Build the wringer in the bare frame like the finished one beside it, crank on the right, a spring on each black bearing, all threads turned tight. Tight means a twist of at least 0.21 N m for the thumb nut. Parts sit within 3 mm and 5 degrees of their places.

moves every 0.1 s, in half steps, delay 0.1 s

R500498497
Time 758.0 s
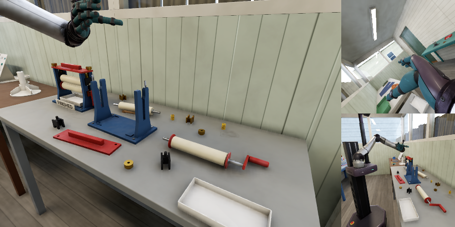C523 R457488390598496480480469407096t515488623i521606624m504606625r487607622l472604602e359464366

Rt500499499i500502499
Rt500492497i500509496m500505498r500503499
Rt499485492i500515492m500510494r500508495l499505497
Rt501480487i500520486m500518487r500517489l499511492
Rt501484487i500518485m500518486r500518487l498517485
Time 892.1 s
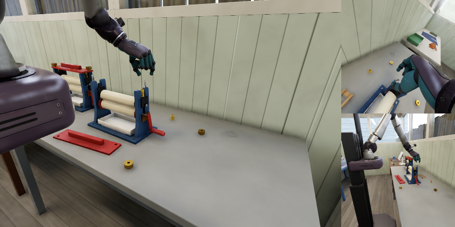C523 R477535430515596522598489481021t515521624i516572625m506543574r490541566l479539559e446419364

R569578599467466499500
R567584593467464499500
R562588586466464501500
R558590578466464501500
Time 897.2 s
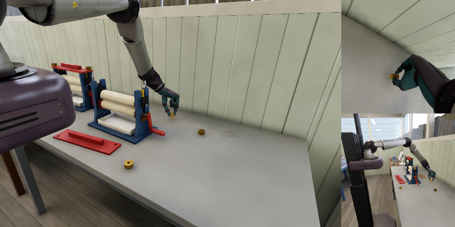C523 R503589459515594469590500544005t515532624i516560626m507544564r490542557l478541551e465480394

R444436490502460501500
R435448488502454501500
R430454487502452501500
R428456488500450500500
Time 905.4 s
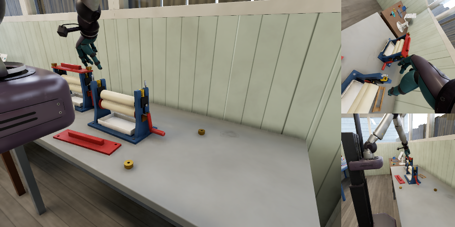C523 R417531447518594530419497559079t515495625i520600626m504579623r490540566l478539559e459420361

Rm502518500
hold
Rm500504500
B500498500
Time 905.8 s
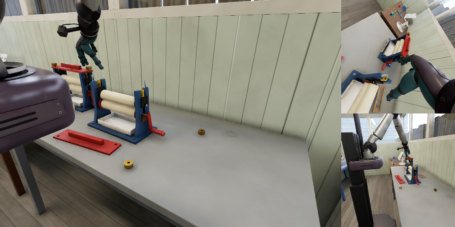C523 R417531447518594530419497559096t515488623i523606624m506606626r490540566l478539559e459420361

B500488500
B501472499
B501458499
R511494493 B501452498
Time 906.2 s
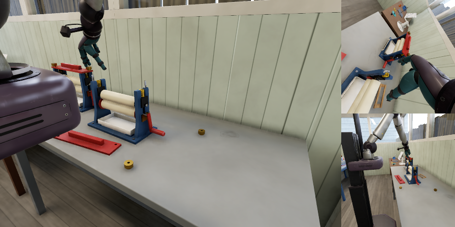C523 R423531444518594529419497559096t515488623i524606624m506606625r490540566l478539559e463420358

B501455498
B501467499
B500484500
R492502501
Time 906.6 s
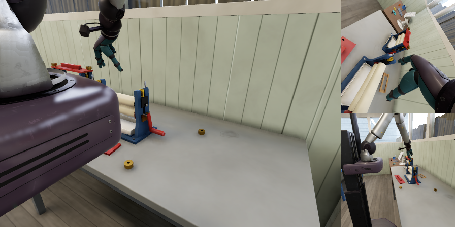C523 R441530434518594530419497559096t515488623i524606624m506606625r490540566l478539559e480420349

hold
hold
hold
hold
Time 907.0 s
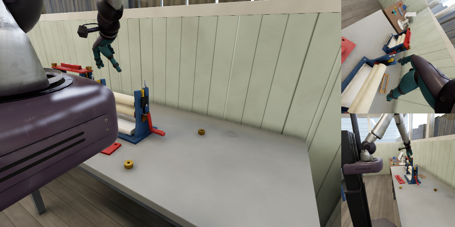C523 R439531435518594529419497559096t515488623i524606624m506606625r490540566l478539559e480420348

hold
hold
hold
R495510491500508500500t500509501i500491501m500490500
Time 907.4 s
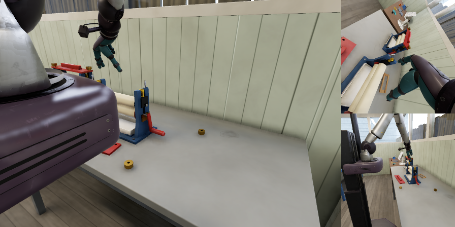C523 R439531435518594529419497559096t515488623i524606624m506606625r490540566l478539559e480420348

R488522483499518502500t500511501i500488501m500488500
R480538474499530502500t500514501i500487501m500489500
R474548469499540502500t500513500i500488500m500488500
R471556463499546502500t500513500i500489500m500488500
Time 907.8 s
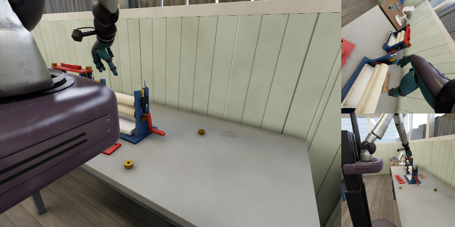C523 R437535433520594527426497567077t515501624i523592626m506594626r490540566l478539559e478420350

R467558461497548503500t500513500i500490500m500488500
R469560459497548503500t500512500i500489500m500488500e459524544
R472560459499548502500t500501500i500496500m500495500e461532548
R472562459499548502500t501503499i500498499m500498499r500500499e460538553
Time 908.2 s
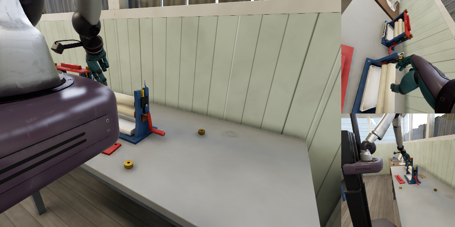C523 R432544427525595519446497584046t515517624i523578626m506578626r490540566l478539559e470422355

R470562460499548502500t500502500i500495500m500495500
R469562459499550502500i500495500
R469562459497550503500t500503500
R469560459497550503500t500503500
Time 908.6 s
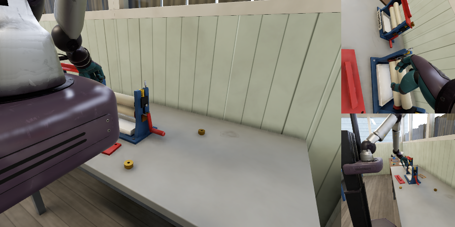C523 R427555421528595511471497596040t515518624i523573625m506573626r490540566l478539559e464429364

R470560460497548503500t500508499i500497499m500497499r500500499l501501499
R470560460499548502500t500501500i500499500m500499500r500500501l501500500
R470562460499548502500m500501500r500500501
R469562462499548502500l500500501
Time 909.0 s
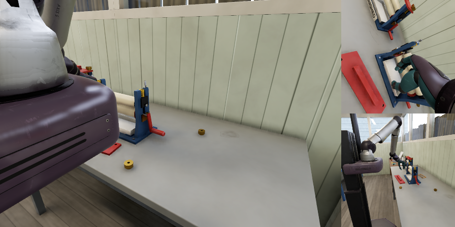C523 R422565414528596502498498600034t515523624i523572625m506571625r490540566l479539559e455437372

R470562460497548503500e452572541
R471556463497546503500e457568534
R475550467499540502500e466562529
R482538475499532502500e471548520
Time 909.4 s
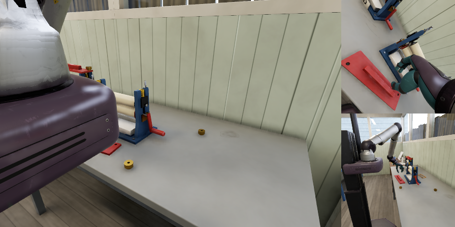C523 R417575409526596494524499597036t515521624i523572625m506573625r490540566l479539560e447448378

R486528479499522502500
R493516487500514500500
R495510491500508500500
R497504495500506500500
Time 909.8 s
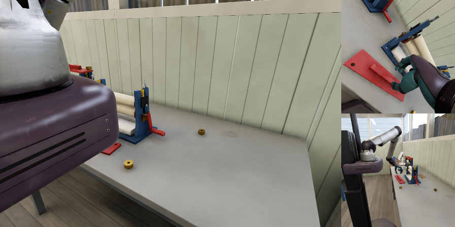C523 R415579406524597491536500593036t515521624i523572625m506573625r490540566l479539560e443454381

hold
hold
R501500496
hold
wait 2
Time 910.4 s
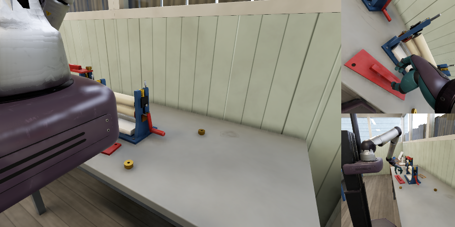C523 R415580405524597490538500592036t515521624i523572625m506573625r490540566l479539560e443455381

R505516497
R508532493t500504500i500497500m500496500
R512546492t500505499m500497499r500500499
R512552492502500501500t500503500m500497500r500499500
R513552493t500506499i500497499m500497499r500500499l500500499
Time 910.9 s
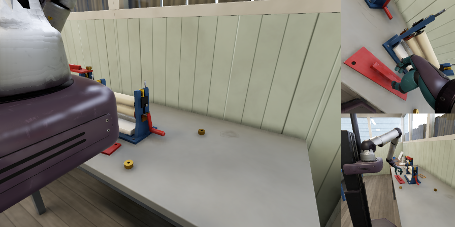C523 R416584405524596490538500592031t515524624i523570625m506570625r490540566l479539560e442458383

R512546494t500500501i500499500m500499501r501500500l501500500
R509530495t500504500i500497500m500498500r500500499
R505516494t500497501i500501501m500501501r500500501l500500501
Rt500498500i500501500m500501500
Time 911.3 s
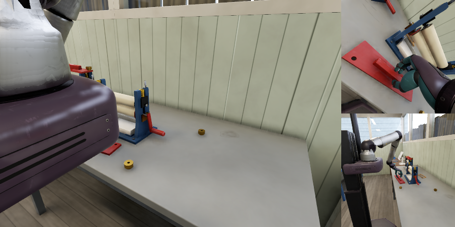C523 R417592404524597490538500592026t515527624i523568625m506568625r490540566l479539559e441464384

hold
hold
Rt500505500i500495500m500495500
Rt500505500i500496500
